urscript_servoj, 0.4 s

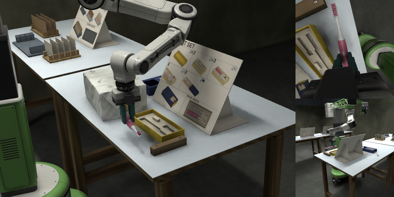R joints 23 76 114 119 -66 -76 -62, 360 -316 77, 0 -1 -100, -100 -8 0, 21. Torso joints 494. Base. Camera 54 -1727 781, 24 88 -40, 96 -29 -6
servoj([0.4029, 1.3305, 1.9903, 2.0741, -1.1448, -1.3310, -1.0862])
rq_move(199)
set_torso([0.494])
set_base([0.000, 0.000, 0.0000])

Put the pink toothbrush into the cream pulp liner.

servoj([0.2290, 1.3737, 2.0192, 2.1401, -1.1518, -1.3166, -1.0731])
rq_move(255)
